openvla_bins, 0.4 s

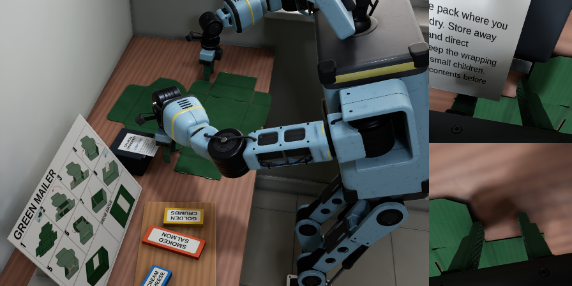R -21 -258 1964, -4 75 66, 26 -63 73, 44. L -139 32 1638, -2 75 66, 25 -64 73, 43. Base. Camera 1982, 2 -74 -67

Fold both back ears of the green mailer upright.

129 118 115 129 129 130 102 128 116 119 128 128 128 101 128 128 128
